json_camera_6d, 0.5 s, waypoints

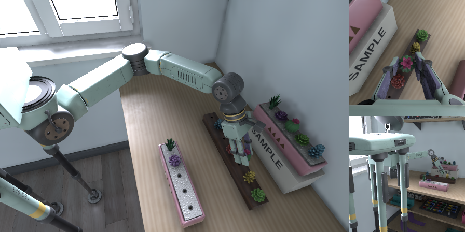R 236 129 629, 35 85 40, -70 52 -49, 38. Base. Camera 1423, 4 -66 -75
{"arm": {"position": [0.236, 0.129, 0.629], "rotation": [0.619, 0.112, -0.778, -0.704, 0.519, -0.485], "gripper": 0.038}, "base": [0.000, 0.000, 0.000]}

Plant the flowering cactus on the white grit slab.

{"arm": {"position": [0.143, 0.119, 0.583], "rotation": [0.625, 0.109, -0.773, -0.698, 0.522, -0.490], "gripper": 0.034}, "base": [0.000, 0.000, 0.000]}
